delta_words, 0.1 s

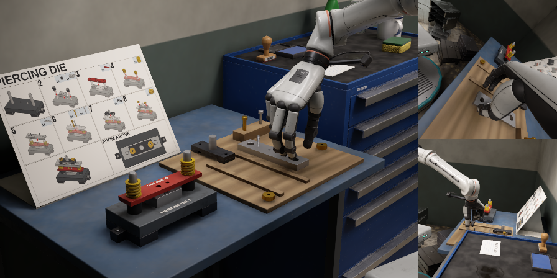R 205 578 1377, -1 100 1, -71 0 -70, 53, tips 21 29 177, 34 103 178, 9 104 178, -14 57 94, -30 55 85. Base. Camera 645, 0 38 93, 100 1 0

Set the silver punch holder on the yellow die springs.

R right 1 down 9 near 1 tipnear 1 close 1t500501500i500500500m500500500r500500500l500500500 B500500500
